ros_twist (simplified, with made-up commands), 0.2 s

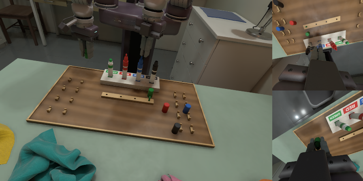R 375 -186 131, -1 0 -100, 28 96 0, 21. L 403 55 196, 1 -2 -100, -36 -93 1, 6. Base. Camera 941 51 465, -75 -1 -66, -12 99 12

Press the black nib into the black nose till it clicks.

right_twist: {linear: {x: -0.001, y: 0.002, z: 0.001}, angular: {x: 0.00, y: 0.00, z: 0.00}}
right_gripper: {position: 0.000}
left_twist: {linear: {x: -0.092, y: 0.137, z: 0.017}, angular: {x: 0.03, y: -0.01, z: 0.32}}
left_gripper: {position: 0.000}
cmd_vel: {linear: {x: 0.000, y: 0.000}, angular: {z: 0.00}}
